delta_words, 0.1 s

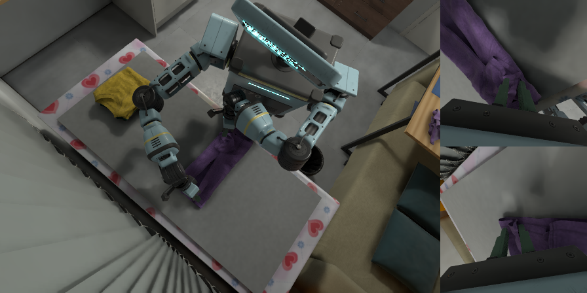R 57 1043 85, 44 83 -35, -65 56 51, 22. L 181 1017 382, -2 96 -30, 7 30 95, 20. Base. Camera 1086, 15 95 29, 99 -16 0

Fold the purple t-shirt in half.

R left 2 up 2 away 1 tipaway 0 L up 4 tipaway 1 B500500500
